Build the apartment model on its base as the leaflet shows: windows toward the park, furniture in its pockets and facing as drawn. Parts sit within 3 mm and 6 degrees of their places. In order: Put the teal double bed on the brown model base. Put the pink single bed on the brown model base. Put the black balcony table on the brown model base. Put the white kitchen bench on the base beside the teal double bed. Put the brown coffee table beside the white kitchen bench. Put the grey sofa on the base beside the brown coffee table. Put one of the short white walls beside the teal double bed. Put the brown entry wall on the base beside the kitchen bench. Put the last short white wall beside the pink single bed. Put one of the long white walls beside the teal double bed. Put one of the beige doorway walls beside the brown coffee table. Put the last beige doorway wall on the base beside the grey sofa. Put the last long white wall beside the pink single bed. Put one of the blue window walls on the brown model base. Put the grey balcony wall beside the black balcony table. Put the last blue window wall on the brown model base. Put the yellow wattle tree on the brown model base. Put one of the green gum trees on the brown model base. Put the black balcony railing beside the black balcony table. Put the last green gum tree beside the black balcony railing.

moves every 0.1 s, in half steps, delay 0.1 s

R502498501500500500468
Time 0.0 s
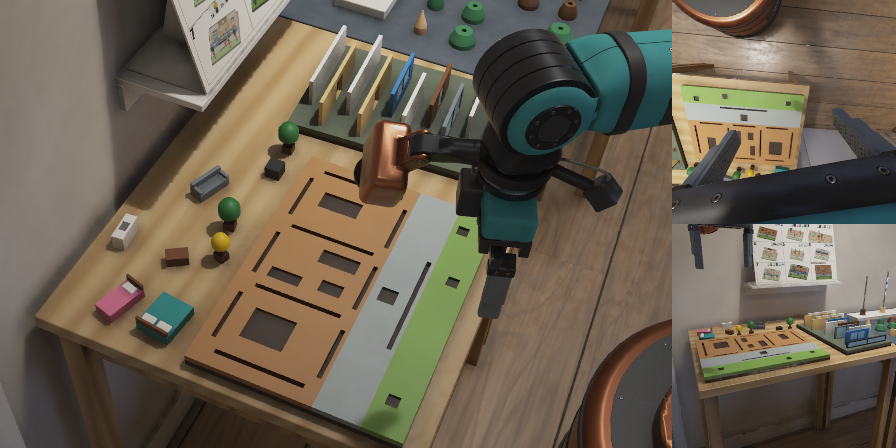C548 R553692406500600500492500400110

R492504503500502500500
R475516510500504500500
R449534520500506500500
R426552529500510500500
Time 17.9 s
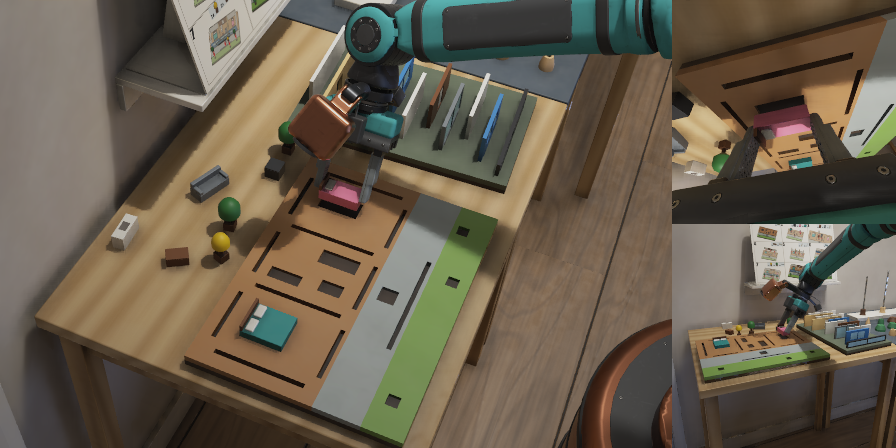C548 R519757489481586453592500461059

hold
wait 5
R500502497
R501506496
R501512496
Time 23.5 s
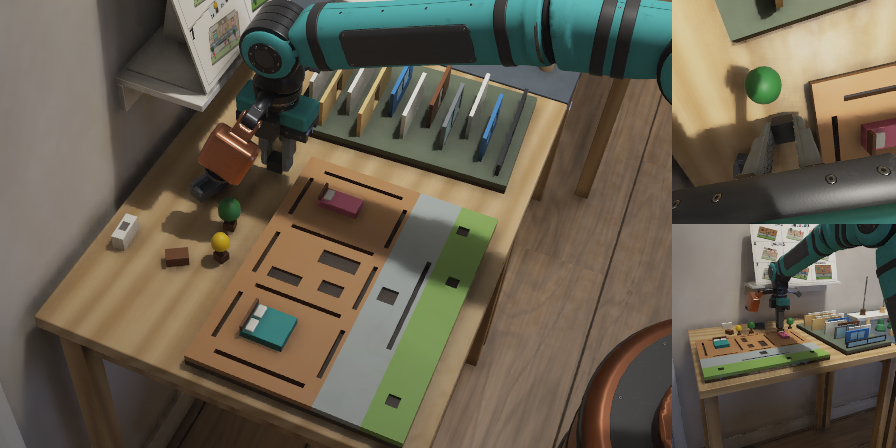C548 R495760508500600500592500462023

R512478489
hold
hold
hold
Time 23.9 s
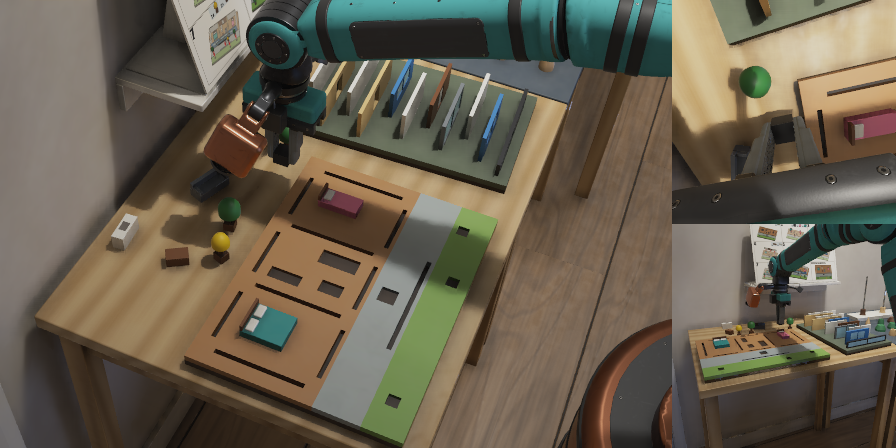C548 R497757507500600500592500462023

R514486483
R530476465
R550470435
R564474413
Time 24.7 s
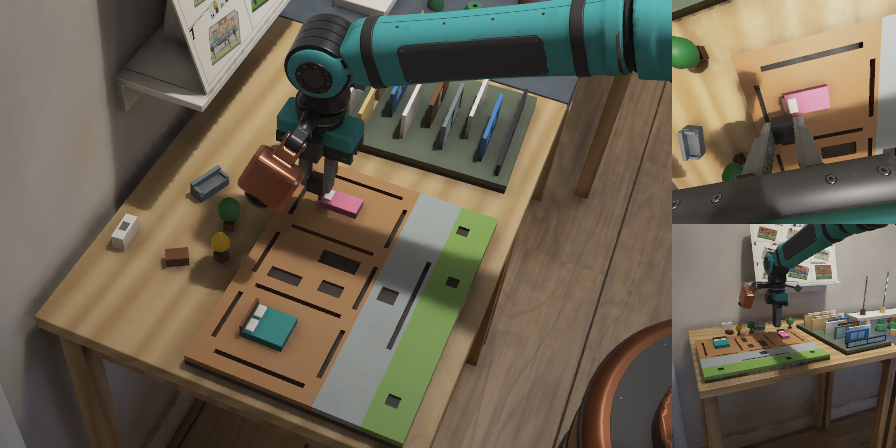C548 R513752484500600500592500462023

R572504382500500500500
R570506384
R570508387
R567508394
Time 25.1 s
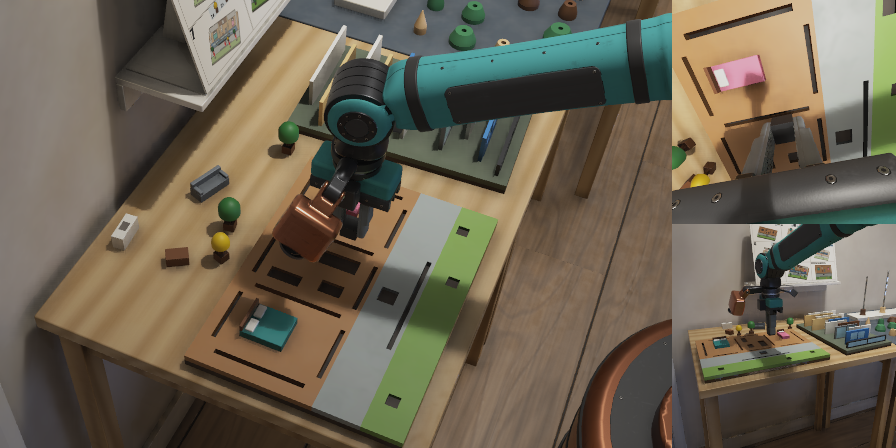C548 R525754465500600501592501462023

R558510407
R548510422
R535516443
R524518463
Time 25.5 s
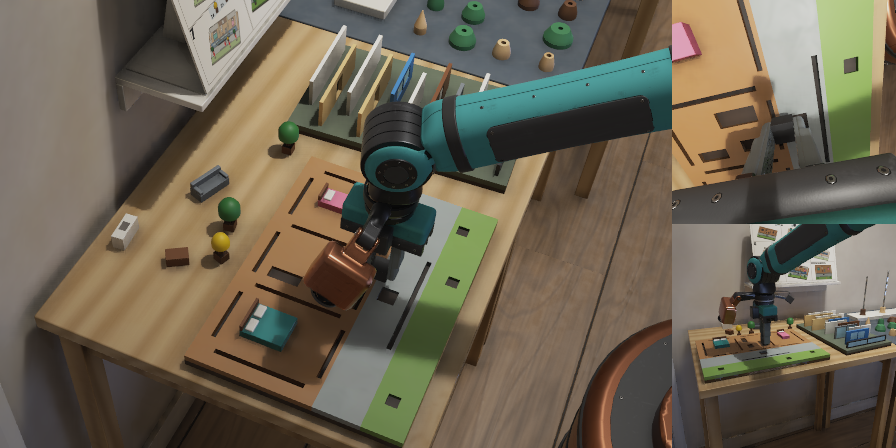C548 R534756451500600501592500462023

R514514480
R506508492
hold
hold
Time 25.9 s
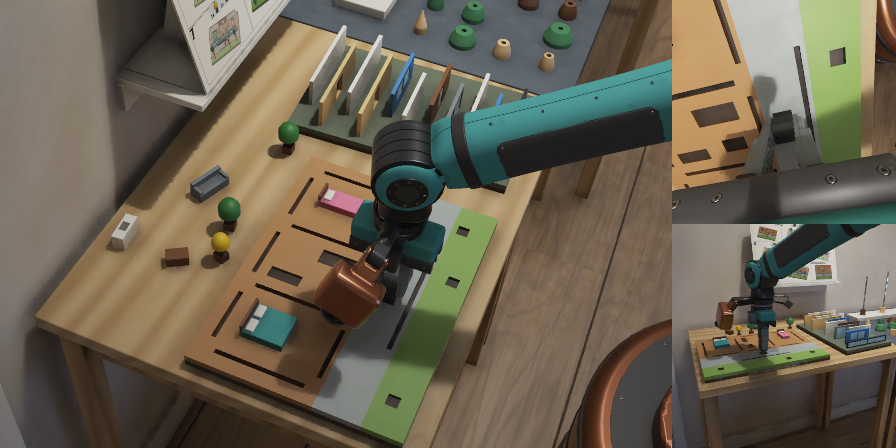C548 R535758448500600500592500462023

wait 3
R502498501
hold
hold
R502502501
R502506501
R502512501
R501514498
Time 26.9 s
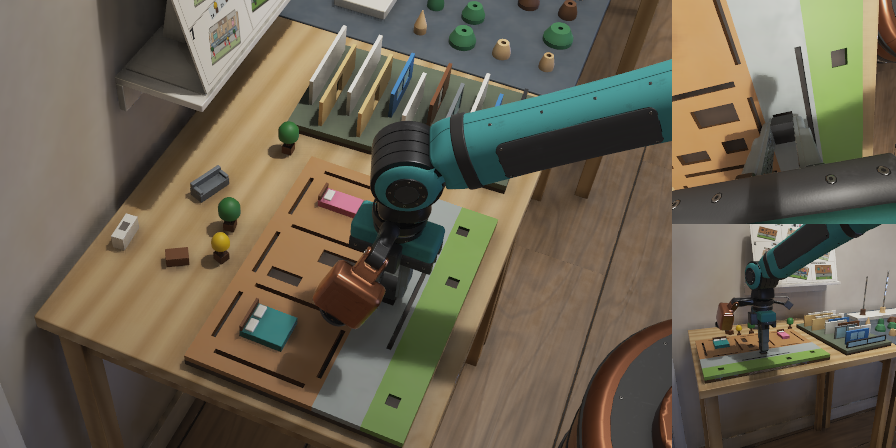C548 R535759449500600500592500462023

R501516498
R501516498
hold
hold
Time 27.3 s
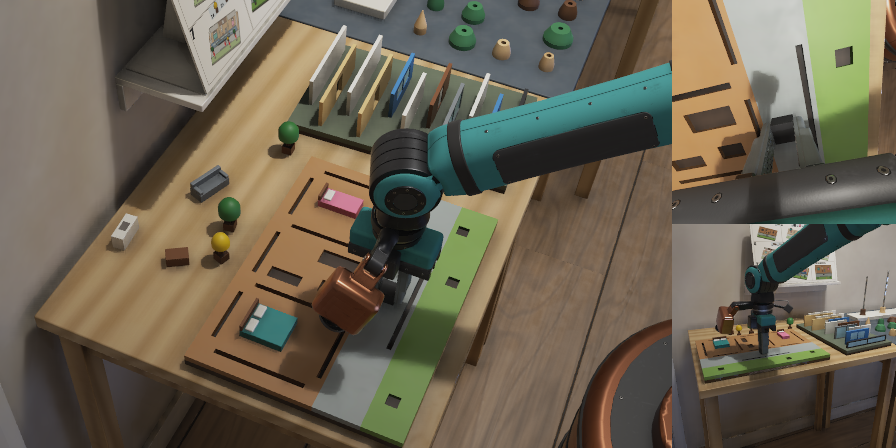C548 R535762448500600500592500462023

hold
R502500501500502500515
R502500501500502500513
hold
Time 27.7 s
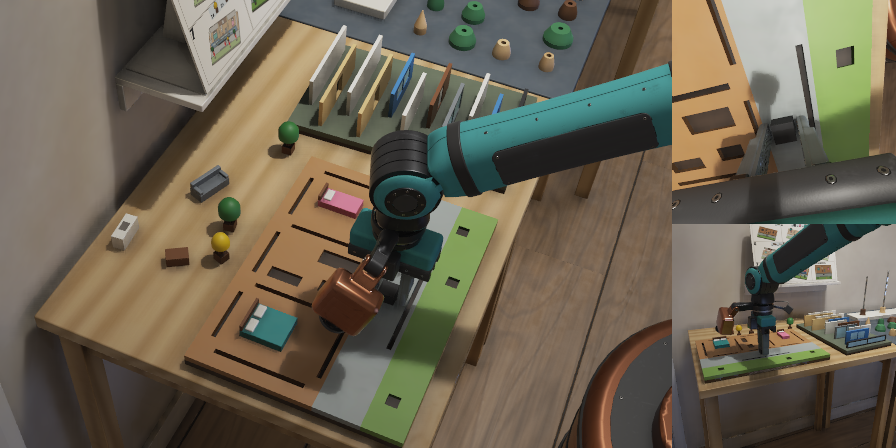C548 R535763449500600500592500461037

hold
R503494500
R503476500
R497456500
R468446507504498501500
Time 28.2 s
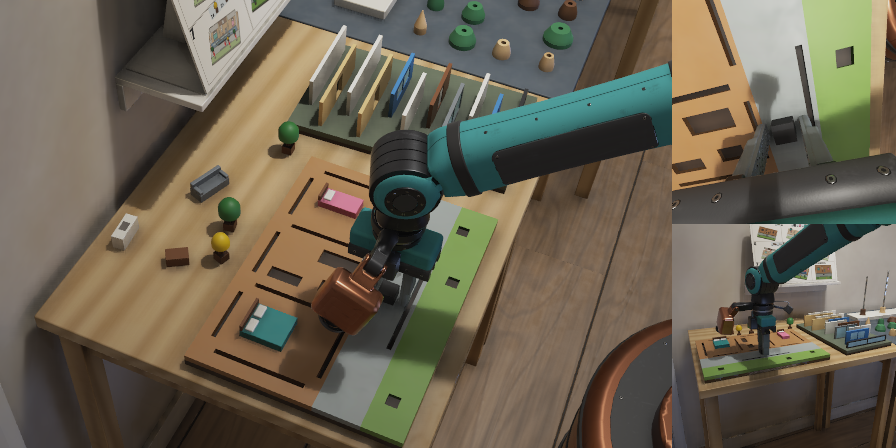C548 R535761449500600500592500461036

R430450514507498504500
R397462522512498505500
R377468527515498507500
R369474527516496509500
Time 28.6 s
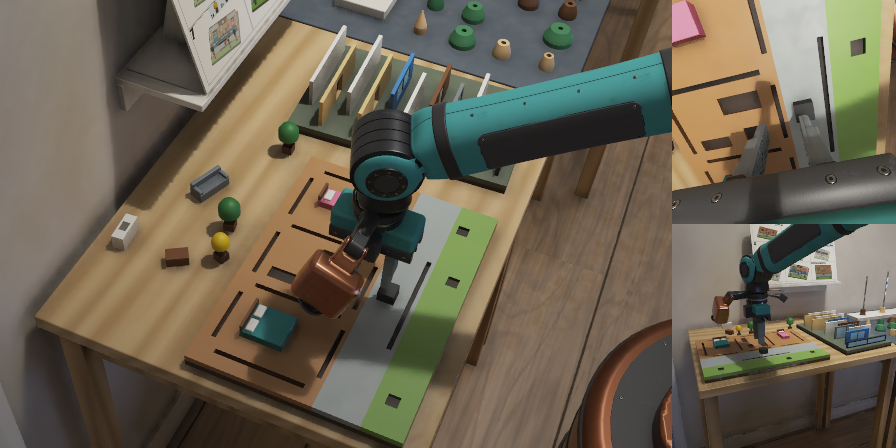C548 R520753452498600506592504462036

R366476528516496509500
R368480529516498509500
R366482530515498507500
R368486532515498507500
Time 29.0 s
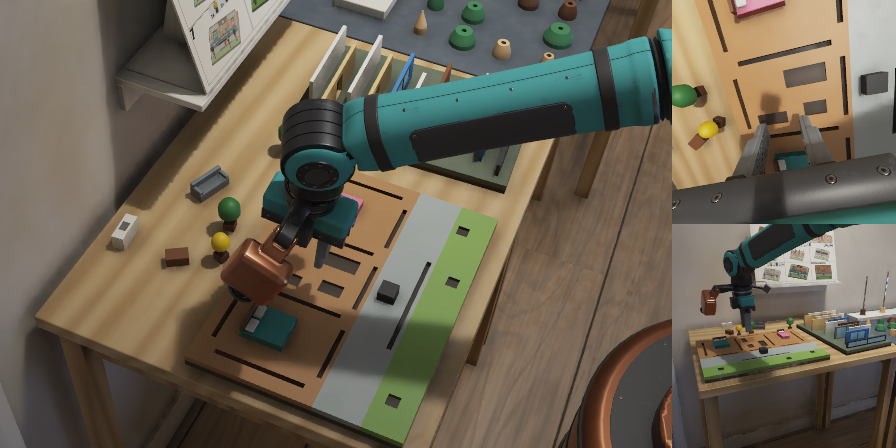C548 R500750455494599513593511464036

R371490532513498509500
R379494534512498508500
R388498533509498508500
R395506537
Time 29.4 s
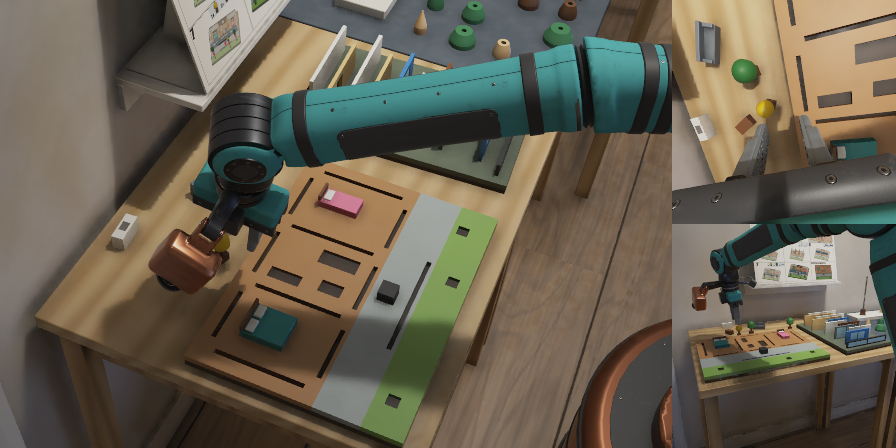C548 R478748461490597520593517466036

R399512538505498504500
R400518541
R401522542
R404524542
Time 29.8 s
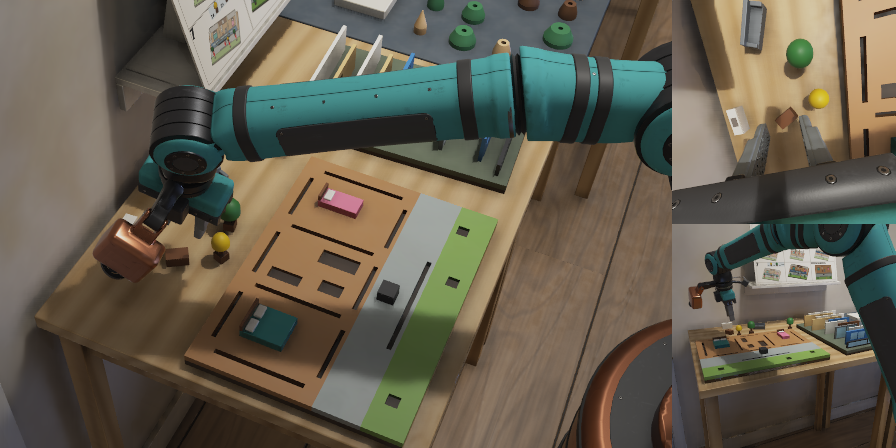C548 R461751467488597522593519467036

R411524540
R429524531
R451524521
R475516510
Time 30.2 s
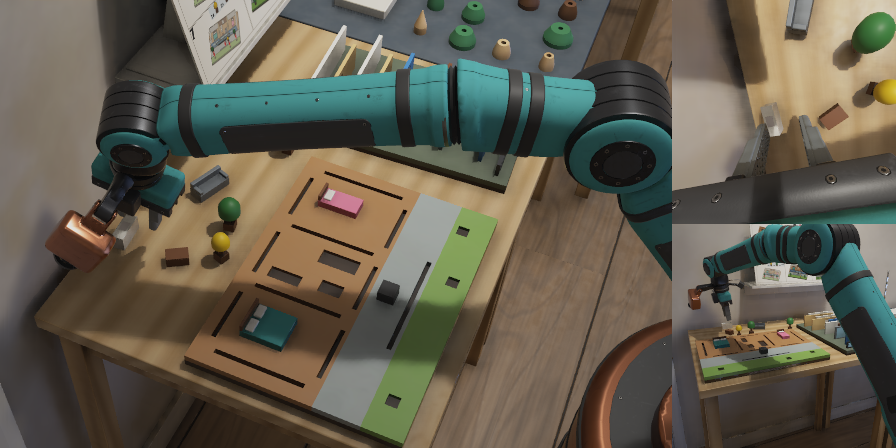C548 R446755473488597523593519467036

hold
R499500502
hold
hold
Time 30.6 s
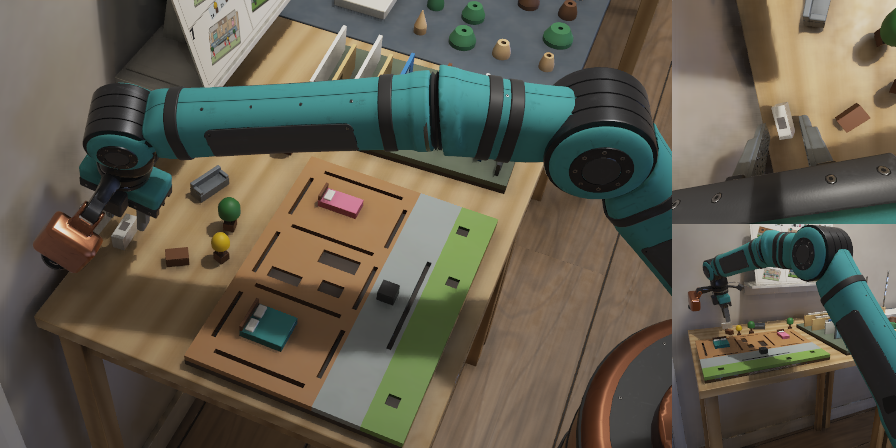C548 R444757474488597523593519467036

hold
R500508500
R499520502500498500500
R496532502
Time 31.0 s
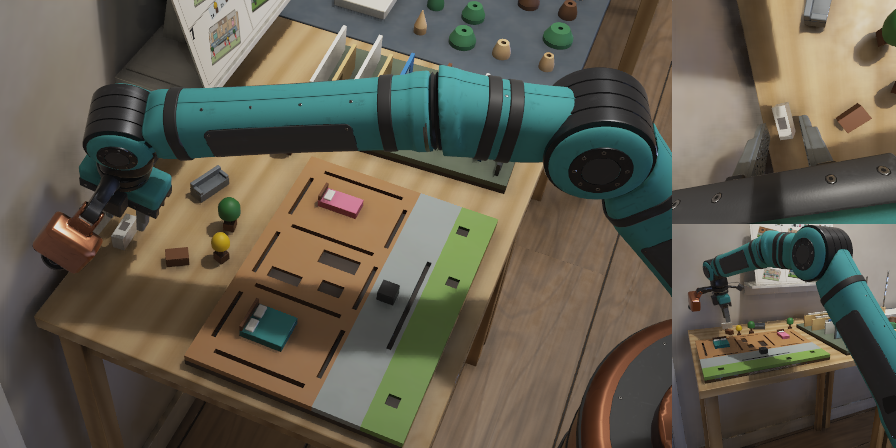C548 R444759474488597523593519468036

R496534502500496500500
R497528500
R499520502
R500510500
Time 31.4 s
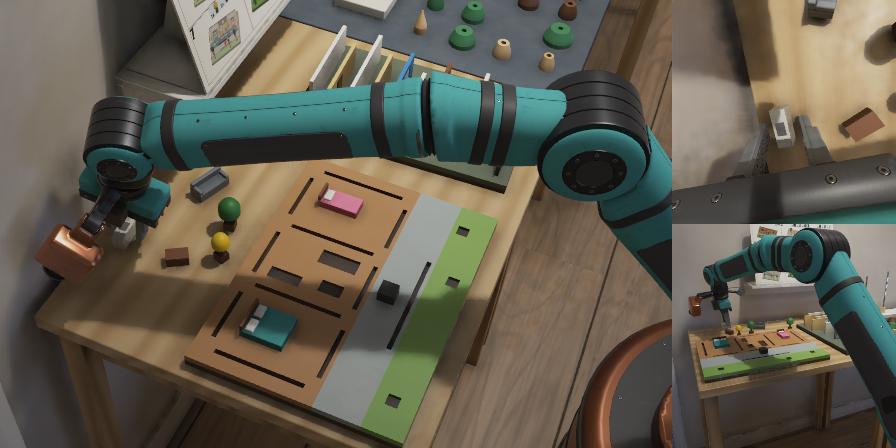C548 R443764474488597523593519469036

hold
hold
R503498500500500500464
hold
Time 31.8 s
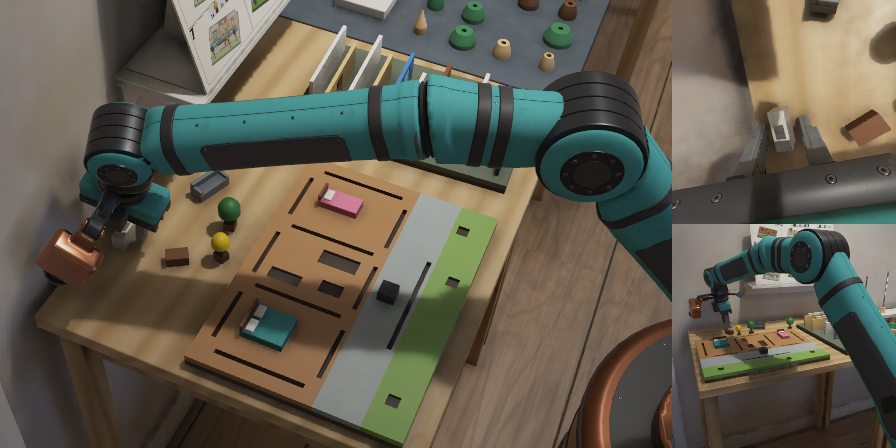C548 R443765474487597523593519469026

hold
hold
R500496500
R503484500
R506470500500498500500
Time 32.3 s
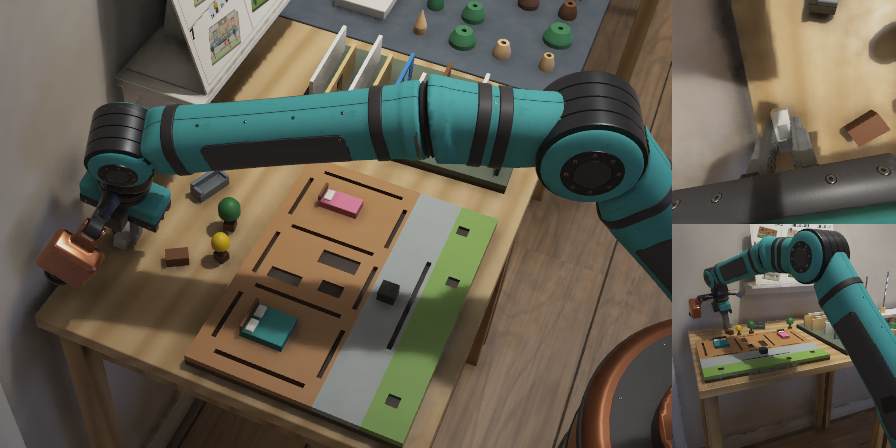C548 R443765474488597523593519469017

R514452496500494500500
R519446493498488499500
R522454493498486499500
R521470491500486497500
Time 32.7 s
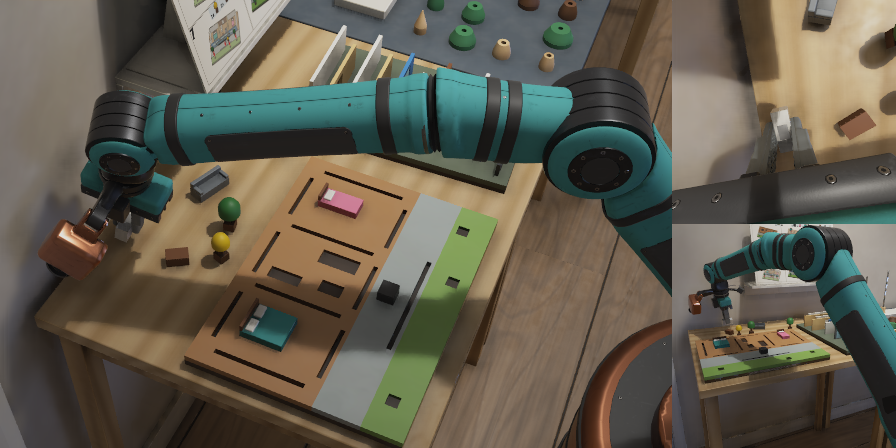C548 R445758474487597522595519473017

R515484495500490497500
hold
R504496498500498500500
R503498500
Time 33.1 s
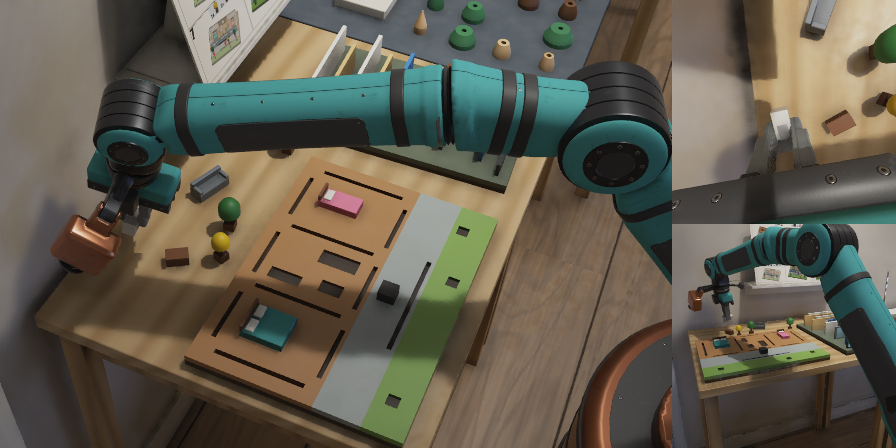C548 R447755473487597521596517479017

hold
hold
R511480496500492500500
R525464492500482497500
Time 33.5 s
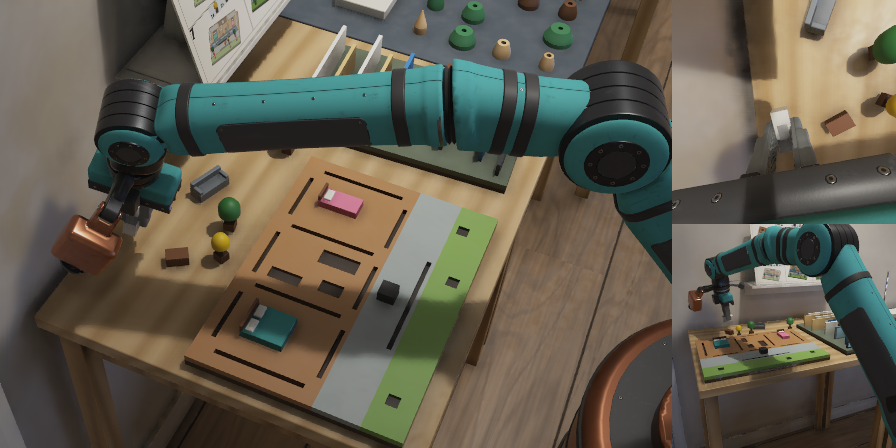C548 R447755473487597521596518479017

R552456482500462494500
R579462472501444493500
R597476467502430491500
R605486463503422490500
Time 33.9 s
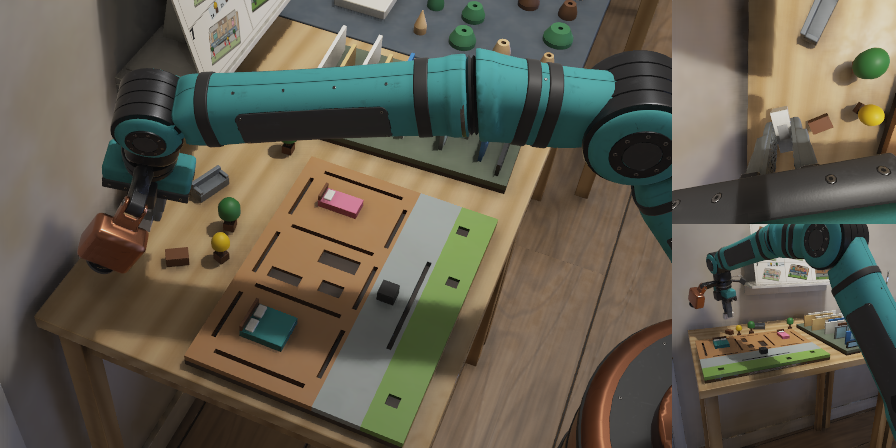C548 R456750470485597518599515502017

R608496463505420488500
R611500463505420488500
R611502463506420490500
R609502464508420491500
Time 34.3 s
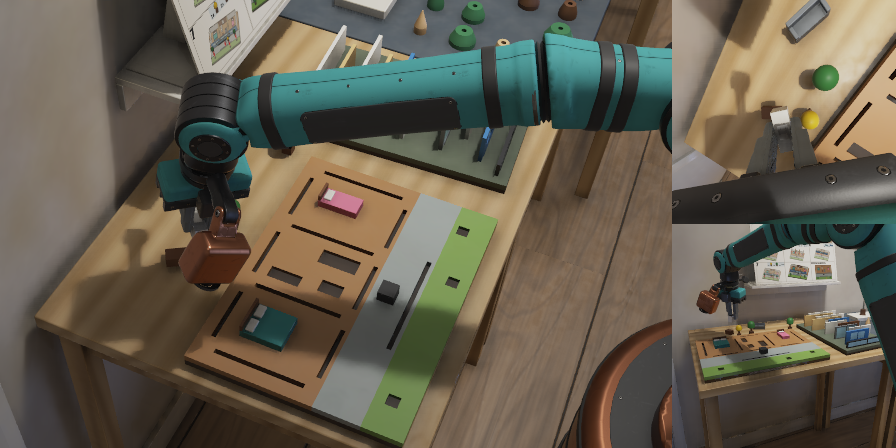C548 R474749464483598513588509548017

R609504464509420492500
R605506466509422492500
R594516470508432494500
R573526476507446495500
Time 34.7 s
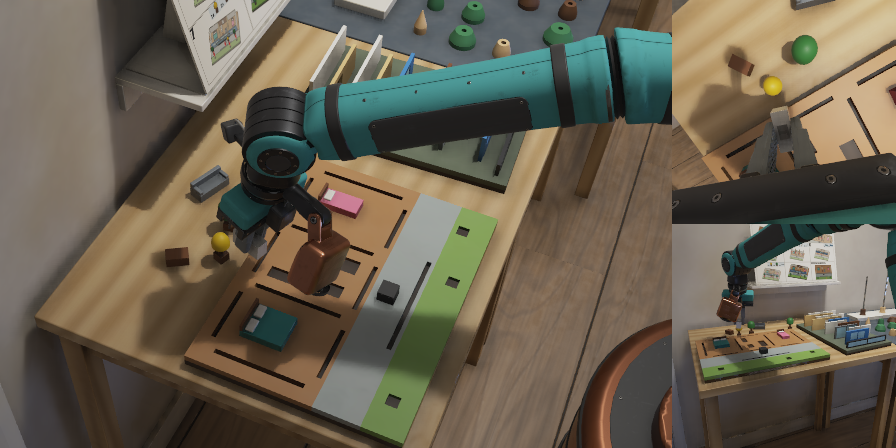C548 R492750458481598511557502582017

R547536485505466497500
R523536491
R508526497
hold
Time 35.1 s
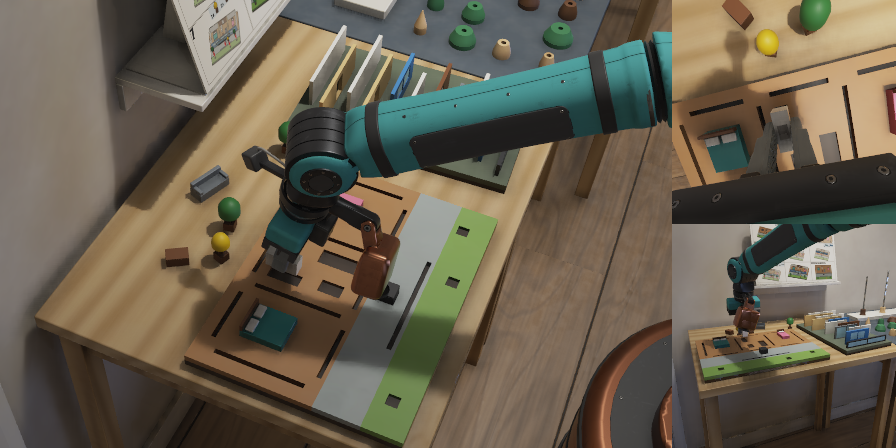C548 R499756455481598510539498592017

hold
hold
R502502501
R503508500
R503512500
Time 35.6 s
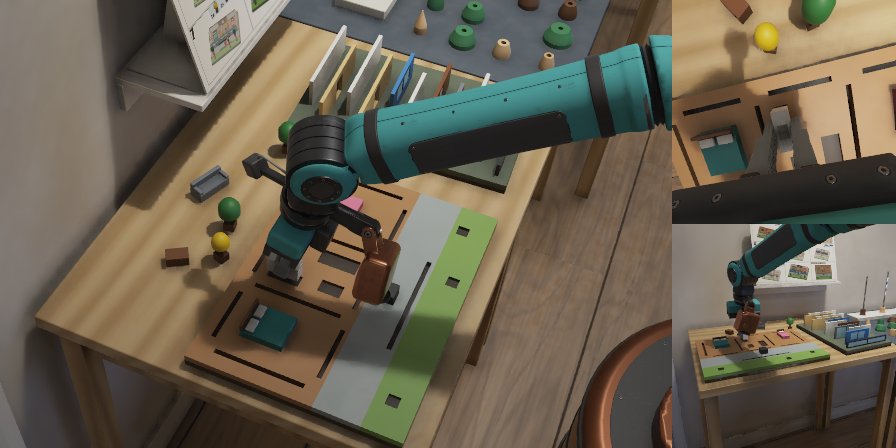C548 R499758455481598510539498592017

R501514498
R500514500
R500514500
R502510501
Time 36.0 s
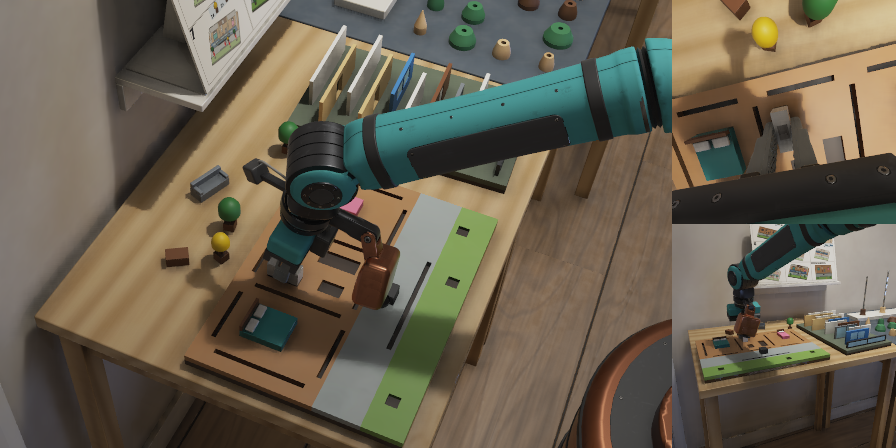C548 R499760455481598510539498592017

hold
hold
R503502500500500500514
R503502500500500500513
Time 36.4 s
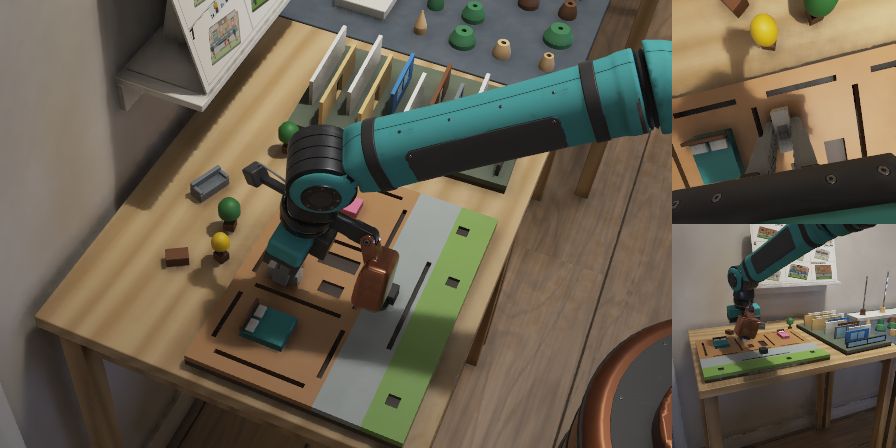C548 R499761455481598510539499592025

hold
hold
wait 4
R500492500
R500474500
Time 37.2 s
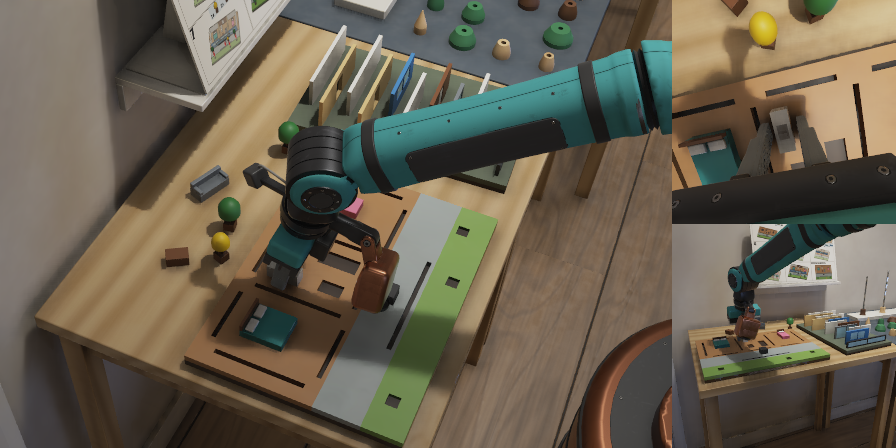C548 R500762455481598510539499592030

R497452500500504500500
R475440508497522497500
R445440516495542493520
R415454525491564489500
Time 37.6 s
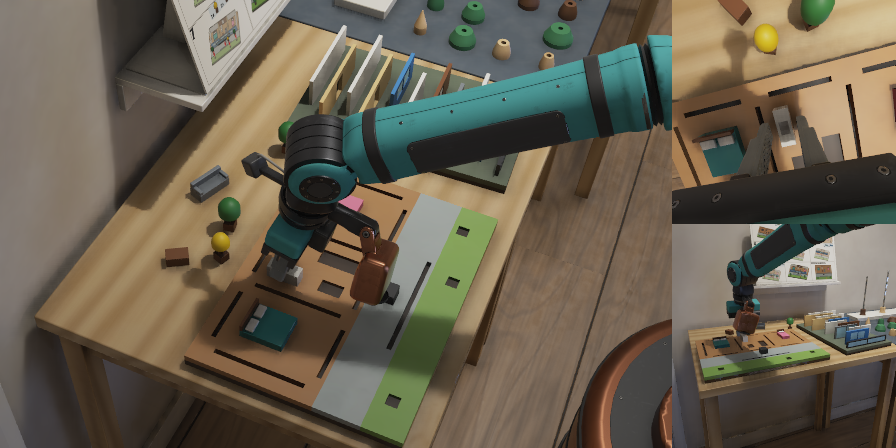C548 R498754456483598510545499589030

R397462528489576488500
R392468528486584488500
R389474529485586490500
R389486529484586491500
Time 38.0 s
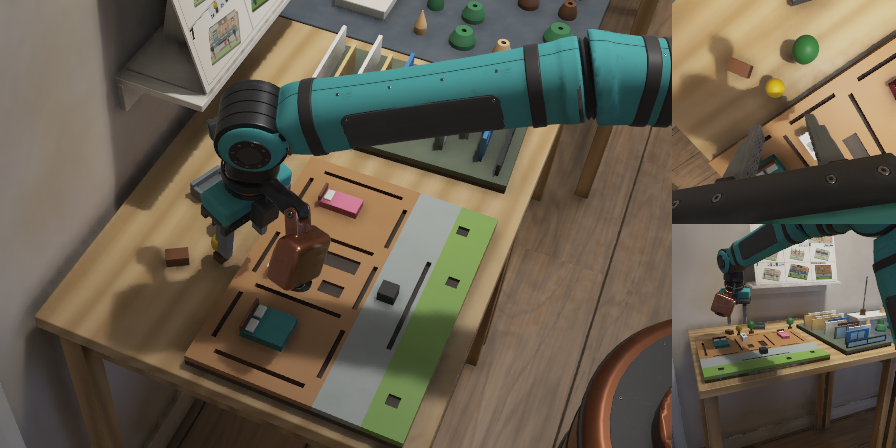C548 R480748460494599508579500562050

R393504527484580494500
R418538519488560498500
R447566513493540499500
R476574506
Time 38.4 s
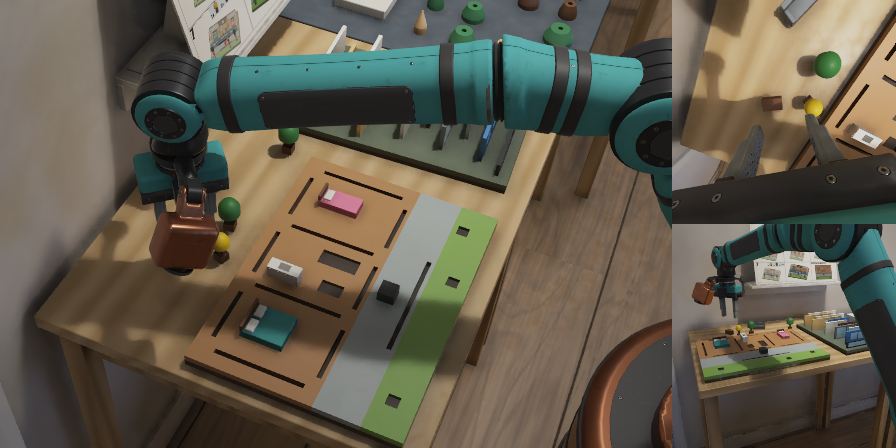C548 R463752464500600501598500521050

R490562502
R499538502
hold
hold
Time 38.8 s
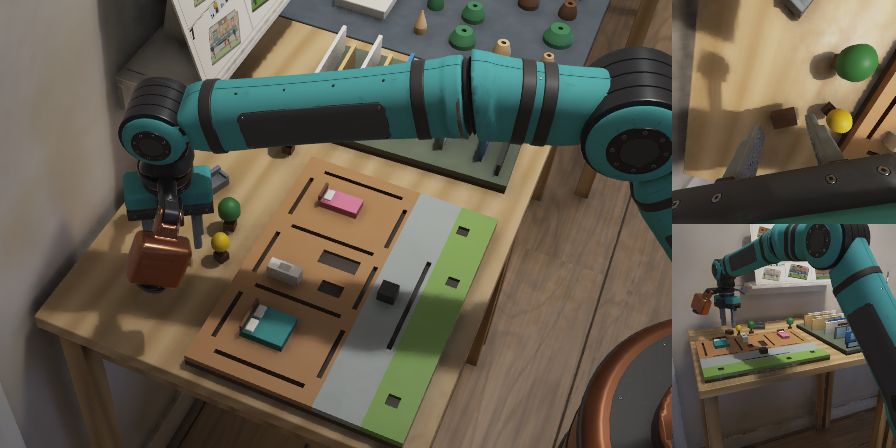C548 R461760465500600500598500518050

hold
R501498498
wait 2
R501510498
R503522500
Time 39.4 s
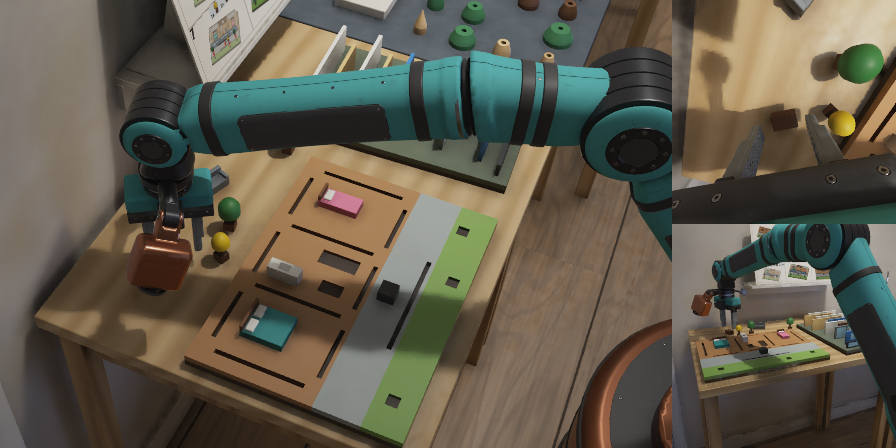C548 R461761465500600500598500518050

R503528500
R503524500
R501514498
hold
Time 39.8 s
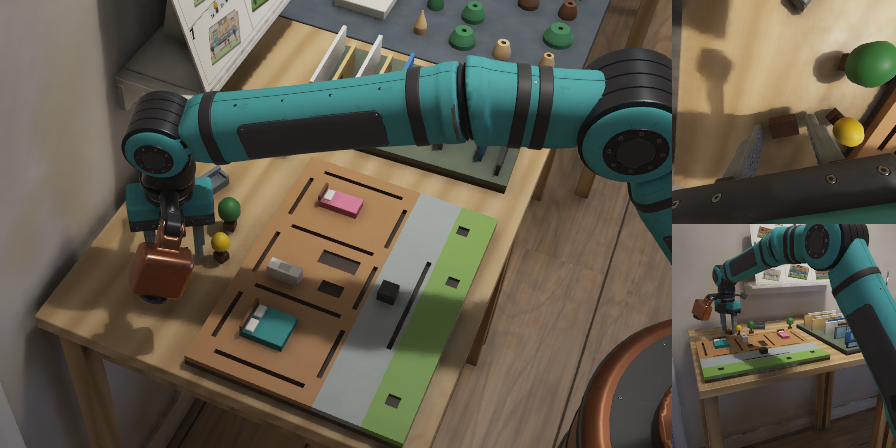C548 R462766464500600500598500518050

hold
R503498500500502500460
R503498500500502500460
R503498500500500500460
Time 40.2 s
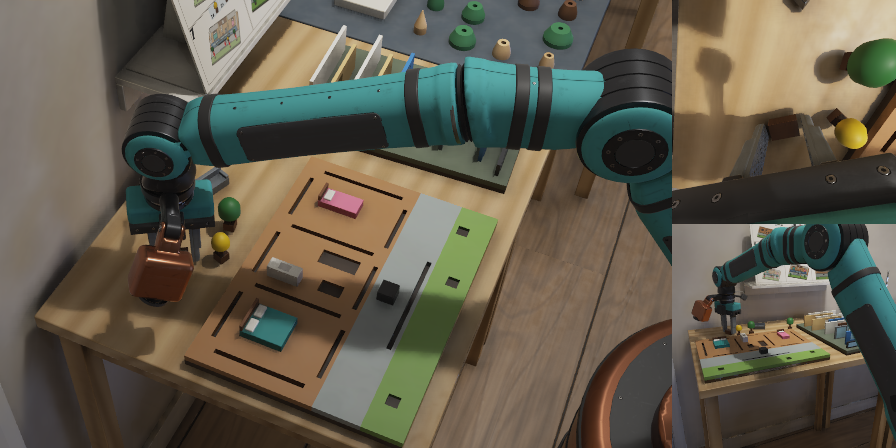C548 R462766464500600500599500517031

hold
R500494500
R500484500
R500472500
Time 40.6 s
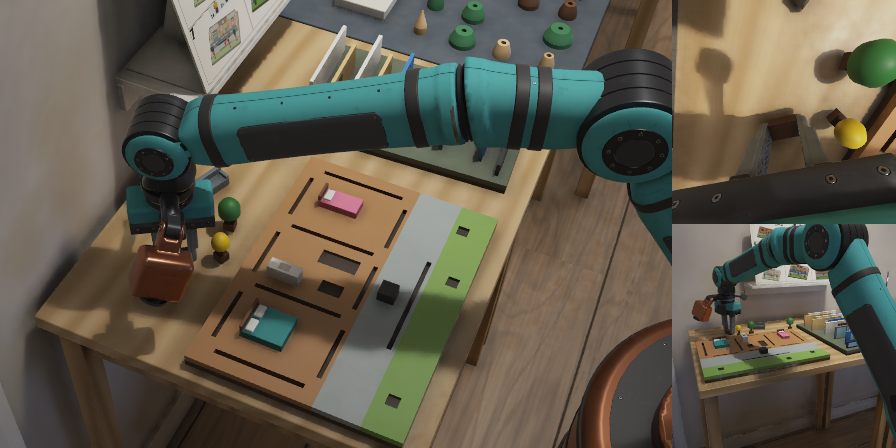C548 R461766464500600500598500518031

R503458500
R503450500
R503450500
R503458500
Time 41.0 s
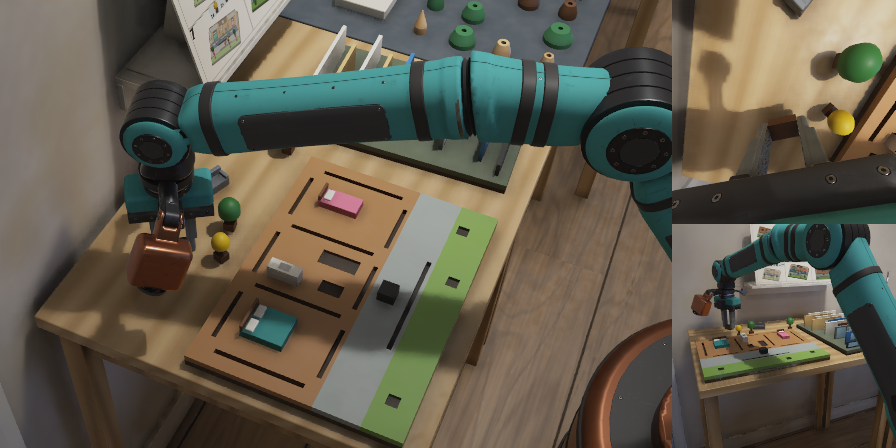C548 R462759464500600500598500518031

hold
hold
hold
hold
R513476498500504500500
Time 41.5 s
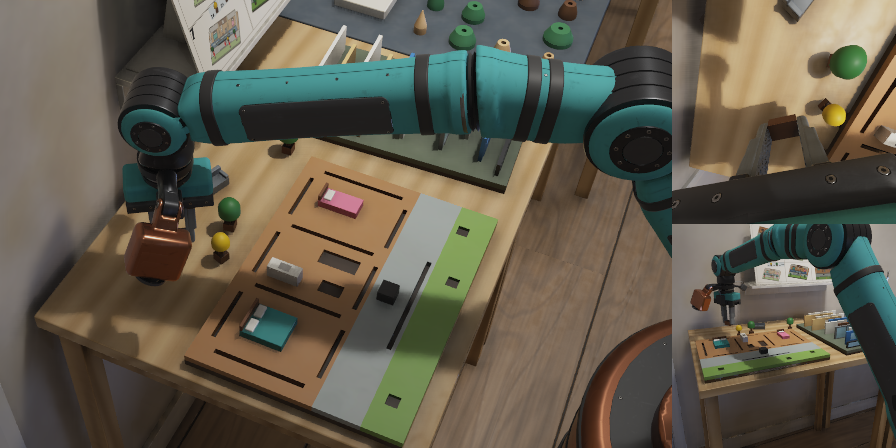C548 R462756464500600500598500518031

R528456492499508502500
R561444484499518502500
R592450476500528500500
R617468468500536500500
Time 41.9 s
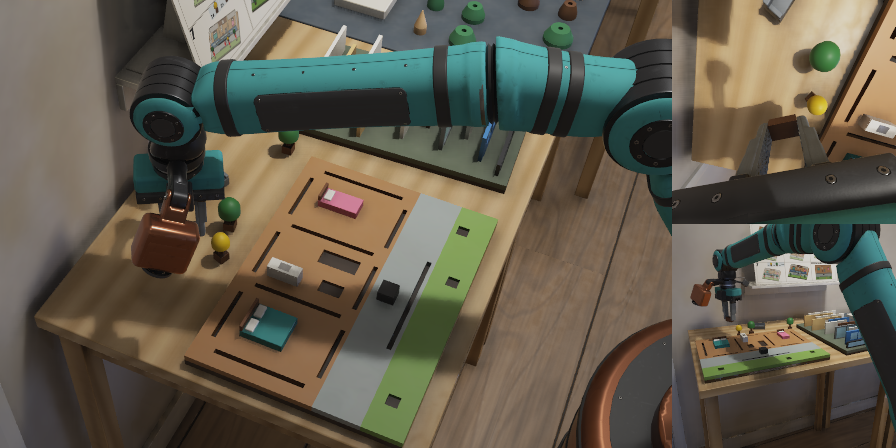C548 R472748462500600500600500506031

R629486466500538500500
R636502464500540500500
R636510464500540500500
R636514464500540500500
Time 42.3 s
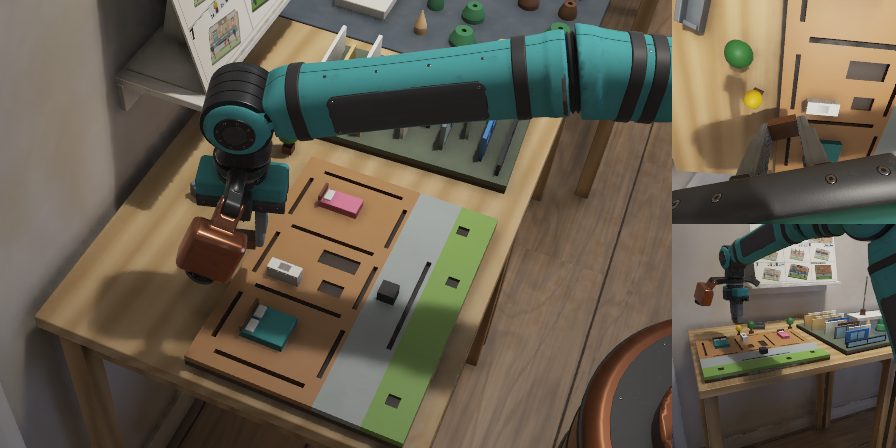C548 R492748457499600500599501485031

R631516464498540499500
R618524469498536499500
R595532475498528499500
R561540484500518500500
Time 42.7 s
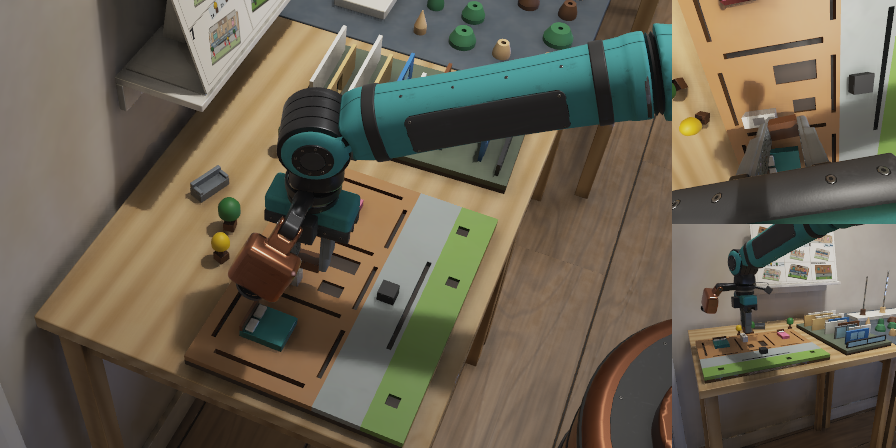C548 R513753451500600500593500463031

R531540492
R510528498
R503514500
hold
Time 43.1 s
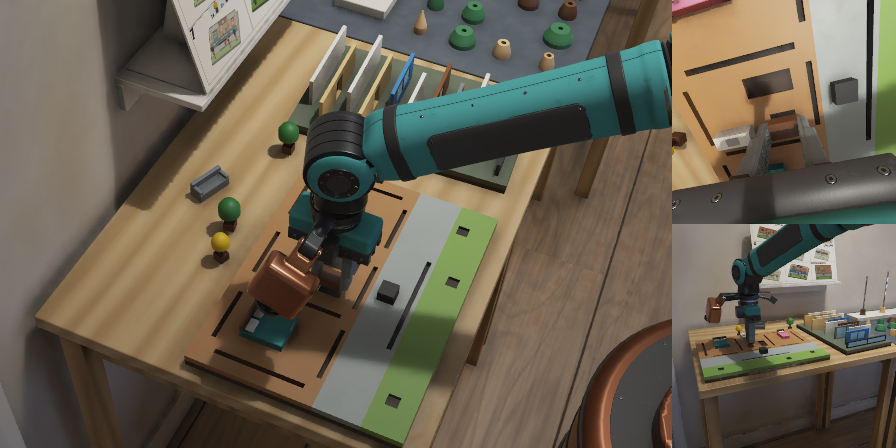C548 R515758450500600500592500461031

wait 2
R503502500
R503508500
R501512498
R500514500
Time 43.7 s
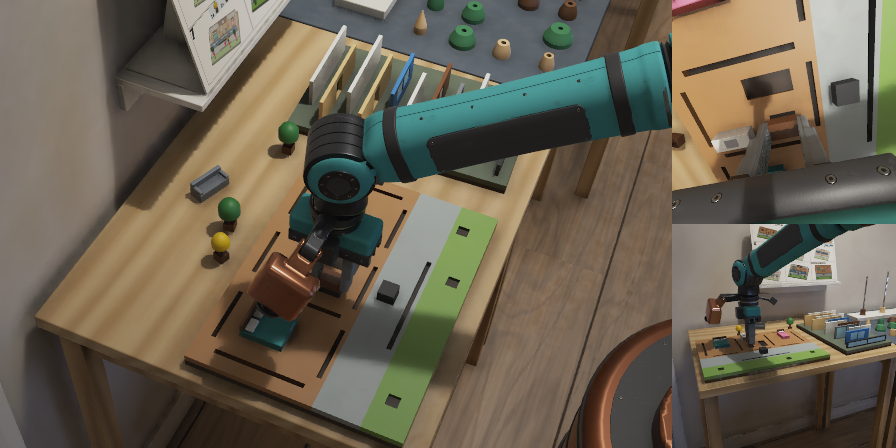C548 R516759450500600500592501461031

R500516500
R502516501
R503510500
hold
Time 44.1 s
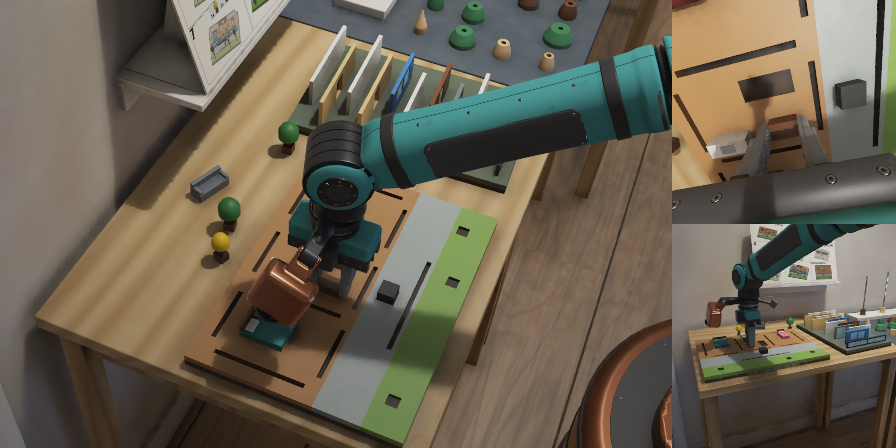C548 R515762450500600500592500461031

hold
R503500500500500500515
R503500500501500498513
hold
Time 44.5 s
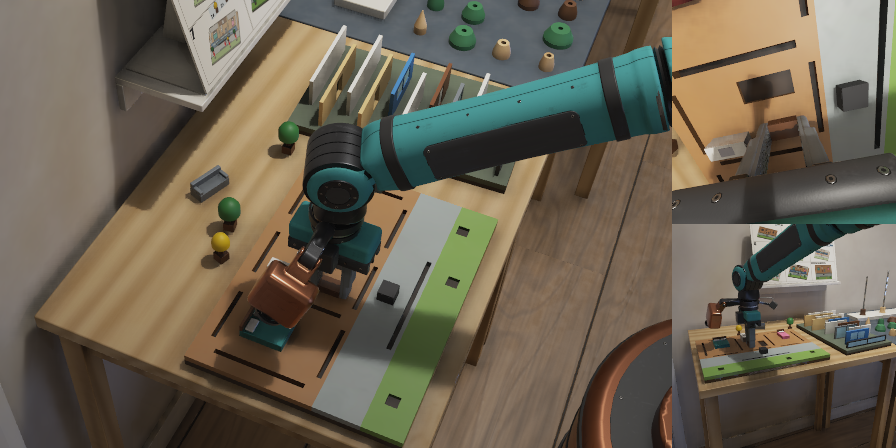C548 R516762450500600500592500461046

R500496500500500500500
R500494500497500500500
R502480501494500500500
R504468501487500500500
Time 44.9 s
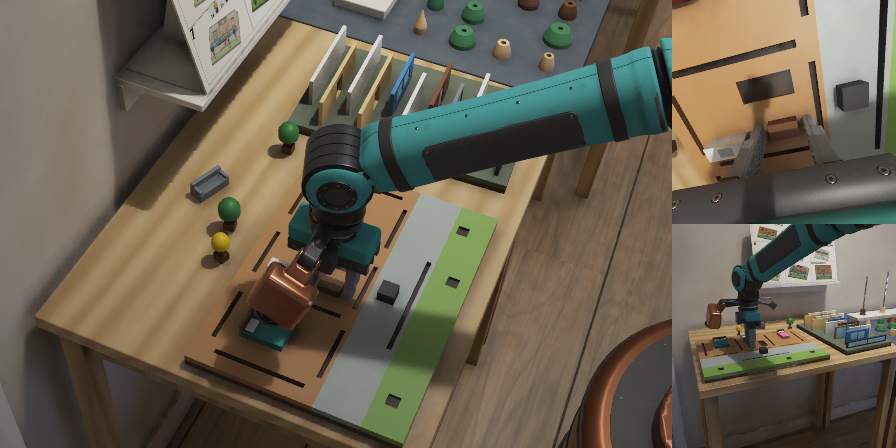C548 R515762450500600500592500461044

R507462504474500499500
R510466506463500500500
R511472509456500499500
R505476515455502501500
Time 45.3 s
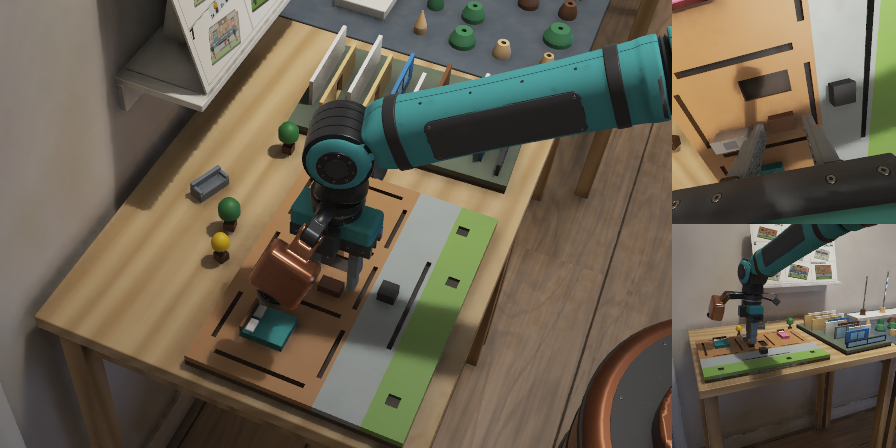C548 R517757451501599485592494462044

R487480536459506502500
R467488564469512502500
R442498590486518504500
R426508605505524504500
